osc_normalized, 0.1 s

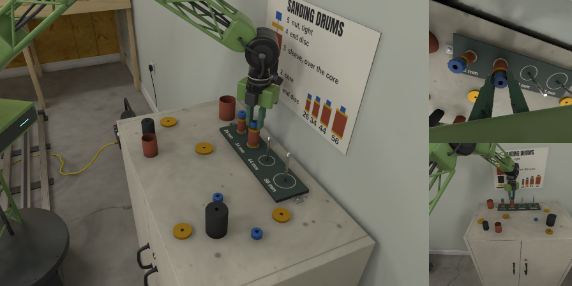R 1021 76 78, 0 0 -100, 91 -42 0, 25. Base. Camera 1049 -810 656, -13 80 -59, 99 17 1

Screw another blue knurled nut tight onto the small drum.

[-0.001, -0.002, 0.003, 0.001, -0.001, -0.005, 0.23, 0.000, 0.000, 0.000]
